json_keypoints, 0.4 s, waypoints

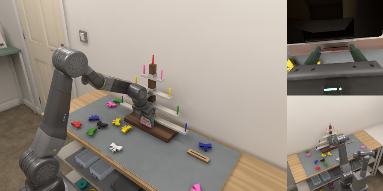R 622 -101 77, 34 0 -94, 0 -100 0, 80. Base. Camera -160 -703 773, 69 55 -48, 63 -78 2
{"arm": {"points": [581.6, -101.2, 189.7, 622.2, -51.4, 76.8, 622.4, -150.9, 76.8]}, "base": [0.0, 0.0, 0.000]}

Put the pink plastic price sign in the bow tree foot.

{"arm": {"points": [582.1, -102.1, 188.8, 622.7, -55.8, 75.9, 622.9, -148.4, 75.9]}, "base": [0.1, 0.3, 0.000]}
